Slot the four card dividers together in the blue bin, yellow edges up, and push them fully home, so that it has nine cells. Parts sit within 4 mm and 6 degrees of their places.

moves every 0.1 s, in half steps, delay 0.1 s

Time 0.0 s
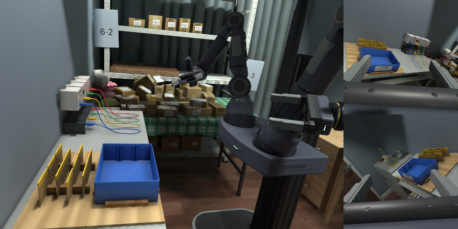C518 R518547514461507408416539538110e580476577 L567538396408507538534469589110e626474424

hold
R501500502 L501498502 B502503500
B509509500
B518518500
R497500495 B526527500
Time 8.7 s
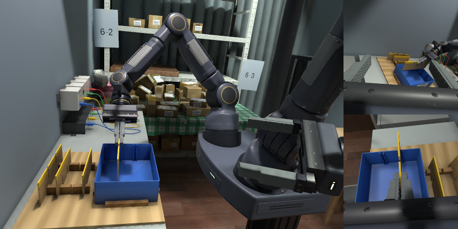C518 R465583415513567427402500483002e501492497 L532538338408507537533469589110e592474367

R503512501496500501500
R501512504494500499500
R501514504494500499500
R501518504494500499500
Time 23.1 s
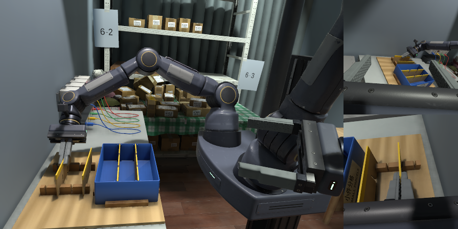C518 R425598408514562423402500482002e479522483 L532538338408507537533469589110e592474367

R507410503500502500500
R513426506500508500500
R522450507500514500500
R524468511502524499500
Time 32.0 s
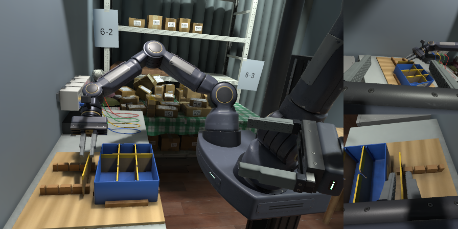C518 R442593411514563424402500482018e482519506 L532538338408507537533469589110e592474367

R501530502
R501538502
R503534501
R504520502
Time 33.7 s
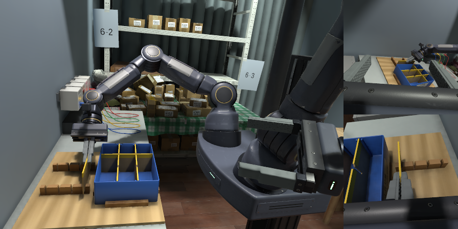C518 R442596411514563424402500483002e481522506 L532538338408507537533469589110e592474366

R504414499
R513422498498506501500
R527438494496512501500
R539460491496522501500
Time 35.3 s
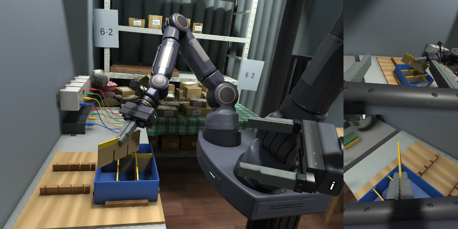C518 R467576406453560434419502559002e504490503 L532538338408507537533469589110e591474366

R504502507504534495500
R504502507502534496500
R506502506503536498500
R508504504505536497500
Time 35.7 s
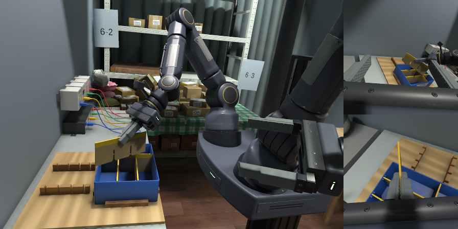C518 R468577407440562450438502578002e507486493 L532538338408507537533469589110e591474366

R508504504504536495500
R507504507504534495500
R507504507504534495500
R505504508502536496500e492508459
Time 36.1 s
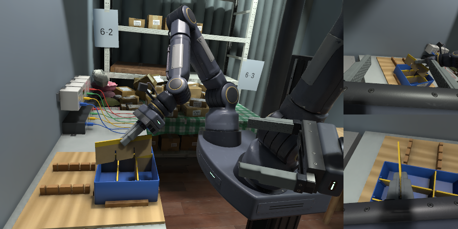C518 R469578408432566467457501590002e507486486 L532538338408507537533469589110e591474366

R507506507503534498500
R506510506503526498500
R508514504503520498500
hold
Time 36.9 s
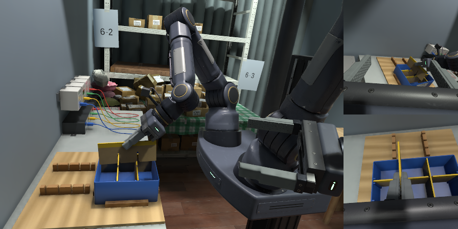C518 R470581409428568488482499598002e506488474 L532538338408507537533469589110e591474366

R500514500
R498514501498500501500
R497512502
R499512503499498506500
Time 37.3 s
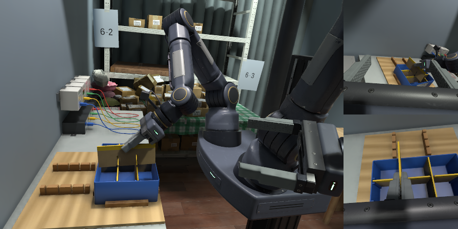C518 R470584409428568487482500598002e504490473 L532538338408507537533469589110e591474366

R504512502498498508500
R506514501498500508500
R507518503499500506500
R505528504499500506500
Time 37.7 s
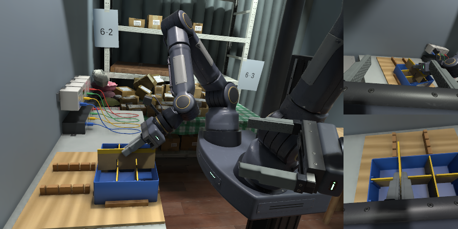C518 R470587409425564486482500598002e503492470 L532538338408507537533469589110e591474366

R502538503
R502544503
R502542503
R502536503
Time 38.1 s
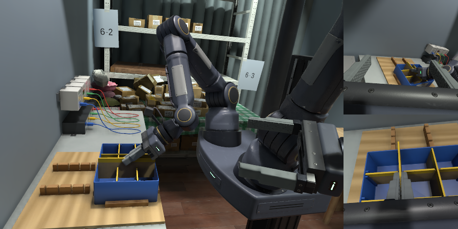C518 R471595409423563486482500598002e500497464 L532538338408507537533469589110e591474366

R501528502
R501520502
R501512502
hold
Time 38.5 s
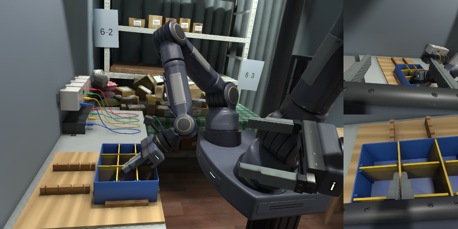C518 R471601409423563486482500598002e498501461 L532538338408507537533469589110e591474366

hold
R501498502
hold
hold
hold
R502498503500500500538
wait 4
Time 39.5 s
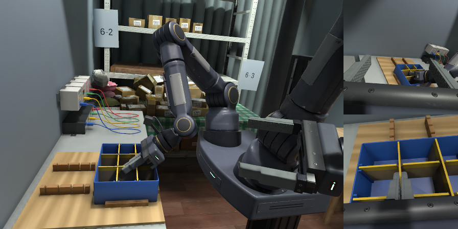C518 R471601409424563486482500598014e497501460 L532538338408507537533469589110e591474366

hold
hold
hold
R501498502
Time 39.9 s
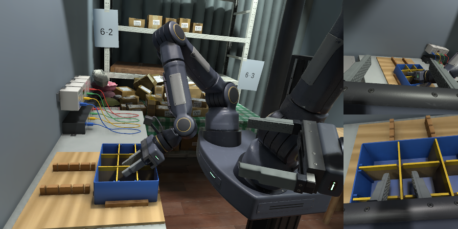C518 R471601409424563486482500598040e497501460 L532538338408507537533469589110e591474366

R501480502
R502454503
R514428510
R529410519
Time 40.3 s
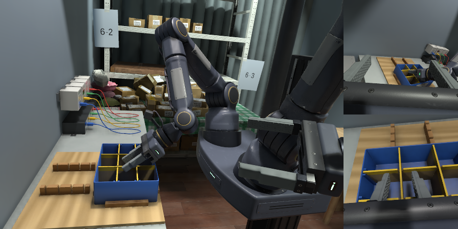C518 R472592410424563486482500598040e501495465 L532538338408507537533469589110e591474366

R549412530
R564424542
R561442541
R546456534
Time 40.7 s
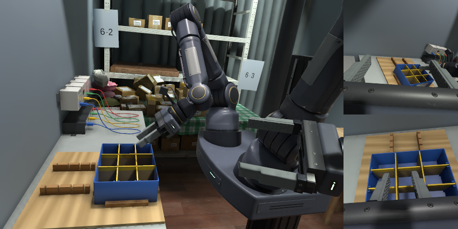C518 R483576417424563486481500598040e513483478 L532538338408507537534469589110e591474366

R528474520
R511490509
hold
hold
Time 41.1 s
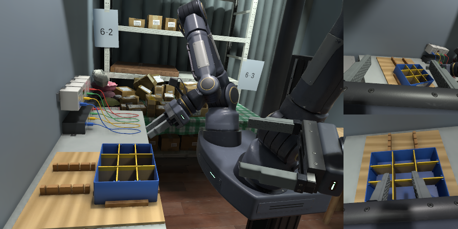C518 R487573420424563486482500598040e516480481 L532538338408507537533469589110e591474366

hold
hold
hold
hold
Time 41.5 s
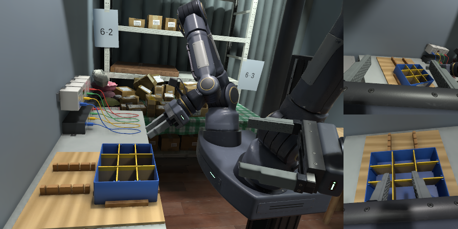C518 R487573420424563486482500598040e516480481 L532538338408507537533469589110e591474366

hold
hold
hold
hold
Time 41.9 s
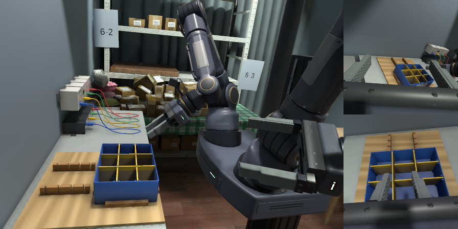C518 R487573420424563486482500598040e516480481 L532538338408507537533469589110e591474366

done
